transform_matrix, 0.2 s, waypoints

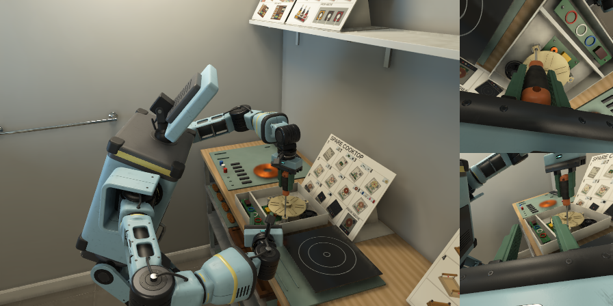R 442 -196 205, 1 100 -1, 100 -1 1, 50. L 545 35 186, 0 -1 -100, -73 69 0, 32. Base. Camera 395 -1115 855, -5 91 -42, 100 3 -4
right matrix: -0.007 1.000 0.011 0.442 0.013 -0.011 1.000 -0.196 1.000 0.007 -0.013 0.205; gripper: 0.050
left matrix: -0.687 -0.727 -0.004 0.545 -0.726 0.687 -0.007 0.035 0.008 -0.002 -1.000 0.186; gripper: 0.032
base: 0.000 0.000 0.000

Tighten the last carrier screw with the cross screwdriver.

right matrix: -0.002 1.000 0.020 0.442 0.013 -0.020 1.000 -0.196 1.000 0.002 -0.013 0.205
left matrix: -0.691 -0.723 -0.001 0.546 -0.723 0.691 -0.003 0.034 0.003 -0.001 -1.000 0.184; gripper: 0.000
